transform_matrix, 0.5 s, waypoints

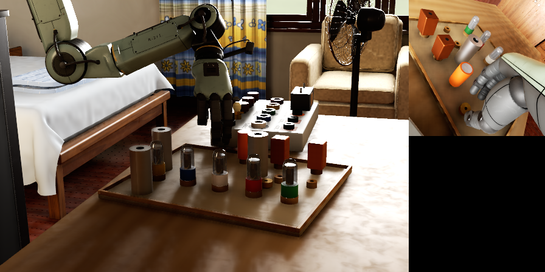R 553 -24 62, 0 0 -100, 33 -94 0, 33, tips 19 30 149, 30 82 150, 8 82 150, -13 49 79. Camera 911 -1252 433, -29 91 -28, 95 30 -2
matrix: 0.944 0.330 0.000 0.553 0.330 -0.944 0.001 -0.024 0.001 -0.001 -1.000 0.062; gripper: 0.033; thumb: 0.019 0.030 0.149; index: 0.030 0.082 0.150; middle: 0.008 0.082 0.150; ring: -0.013 0.049 0.079

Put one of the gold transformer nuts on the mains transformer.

matrix: 0.944 0.329 0.000 0.554 0.329 -0.944 0.001 -0.024 0.001 -0.001 -1.000 0.035; gripper: 0.028; thumb: 0.019 0.033 0.149; index: 0.030 0.079 0.150; middle: 0.008 0.079 0.150
